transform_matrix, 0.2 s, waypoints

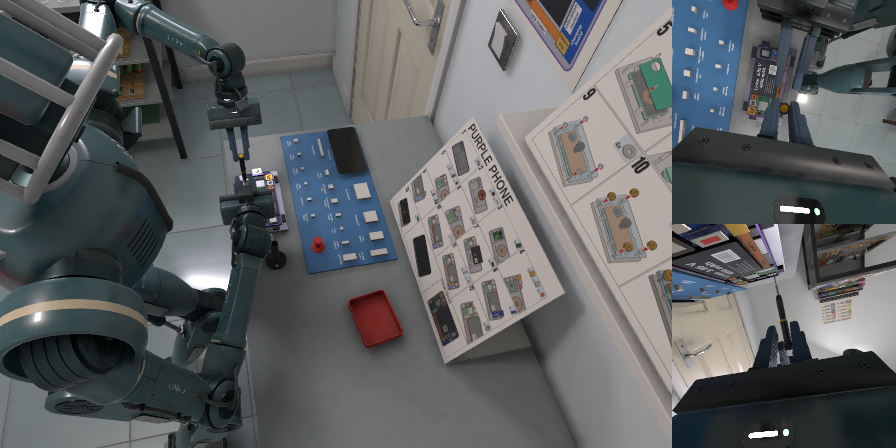R 295 224 101, 1 97 -26, -100 1 -1, 19. L 297 268 141, -1 -42 -91, -100 2 0, 14. Base. Camera 302 -531 1004, 16 55 -82, 97 -22 4
right matrix: 0.008 -1.000 0.015 0.295 -0.257 0.012 0.966 0.224 -0.966 -0.012 -0.257 0.101; gripper: 0.019
left matrix: -0.013 -1.000 -0.011 0.297 -0.907 0.017 -0.422 0.268 0.422 0.005 -0.907 0.141; gripper: 0.014
base: 0.000 0.000 0.000

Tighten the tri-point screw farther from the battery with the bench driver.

left matrix: -0.013 -1.000 -0.011 0.297 -0.907 0.016 -0.421 0.268 0.421 0.005 -0.907 0.141; gripper: 0.000
